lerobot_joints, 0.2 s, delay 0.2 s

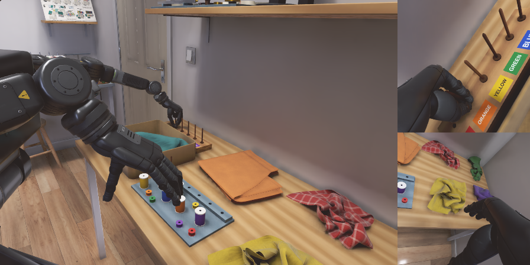R joints 119 80 -101 126 75 -73 48, 420 -327 271, 0 0 -100, 100 0 0, 96, tips 15 -12 123, 21 106 124, 4 106 125, -13 107 122, -28 104 102. L joints 74 70 -92 57 110 -33 -22, 530 597 49, 2 0 -100, -100 -2 -2, 0, tips 14 -40 124, 23 -48 125, 6 -50 124, -10 -40 65, -21 -39 58. Torso joints 270. Base. Camera 456 -741 559, 14 91 -38, 99 -14 3
{"right_j1.pos": 118.6, "right_j2.pos": 80.4, "right_j3.pos": -101.0, "right_j4.pos": 126.1, "right_j5.pos": 74.7, "right_j6.pos": -73.2, "right_j7.pos": 48.2, "right_grip.pos": 100, "right_thumb_x.pos": 14.9, "right_thumb_y.pos": -12.0, "right_thumb_z.pos": 123.1, "right_index_x.pos": 21.1, "right_index_y.pos": 105.6, "right_index_z.pos": 124.2, "right_middle_x.pos": 3.9, "right_middle_y.pos": 106.3, "right_middle_z.pos": 125.3, "right_ring_x.pos": -12.5, "right_ring_y.pos": 106.7, "right_ring_z.pos": 121.6, "right_little_x.pos": -28.2, "right_little_y.pos": 104.4, "right_little_z.pos": 102.2, "left_j1.pos": 74.4, "left_j2.pos": 69.7, "left_j3.pos": -92.3, "left_j4.pos": 56.5, "left_j5.pos": 110.4, "left_j6.pos": -33.3, "left_j7.pos": -22.1, "left_grip.pos": 0, "left_thumb_x.pos": 14.5, "left_thumb_y.pos": -39.7, "left_thumb_z.pos": 124.4, "left_index_x.pos": 23.2, "left_index_y.pos": -48.5, "left_index_z.pos": 124.9, "left_middle_x.pos": 5.9, "left_middle_y.pos": -50.3, "left_middle_z.pos": 124.4, "left_ring_x.pos": -9.5, "left_ring_y.pos": -40.4, "left_ring_z.pos": 64.8, "left_little_x.pos": -21.0, "left_little_y.pos": -39.0, "left_little_z.pos": 57.8, "t1.pos": 270.0, "forward.pos": 0.0, "left.pos": 0.0, "turn_left.pos": 0.0}

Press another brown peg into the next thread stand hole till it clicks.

{"right_j1.pos": 118.7, "right_j2.pos": 80.1, "right_j3.pos": -100.9, "right_j4.pos": 126.0, "right_j5.pos": 74.7, "right_j6.pos": -73.4, "right_j7.pos": 48.4, "right_grip.pos": 100, "right_thumb_x.pos": 14.9, "right_thumb_y.pos": -12.0, "right_thumb_z.pos": 123.1, "right_index_x.pos": 21.1, "right_index_y.pos": 105.6, "right_index_z.pos": 124.2, "right_middle_x.pos": 3.9, "right_middle_y.pos": 106.3, "right_middle_z.pos": 125.3, "right_ring_x.pos": -12.6, "right_ring_y.pos": 106.7, "right_ring_z.pos": 121.6, "right_little_x.pos": -28.2, "right_little_y.pos": 104.3, "right_little_z.pos": 102.2, "left_j1.pos": 73.1, "left_j2.pos": 68.9, "left_j3.pos": -92.8, "left_j4.pos": 55.3, "left_j5.pos": 111.8, "left_j6.pos": -32.5, "left_j7.pos": -23.4, "left_grip.pos": 0, "left_thumb_x.pos": 14.9, "left_thumb_y.pos": -41.3, "left_thumb_z.pos": 123.6, "left_index_x.pos": 23.3, "left_index_y.pos": -49.4, "left_index_z.pos": 125.0, "left_middle_x.pos": 6.0, "left_middle_y.pos": -50.9, "left_middle_z.pos": 124.8, "left_ring_x.pos": -9.7, "left_ring_y.pos": -40.7, "left_ring_z.pos": 65.3, "left_little_x.pos": -20.8, "left_little_y.pos": -39.0, "left_little_z.pos": 57.6, "t1.pos": 269.2, "forward.pos": 0.0, "left.pos": 0.0, "turn_left.pos": 0.0}
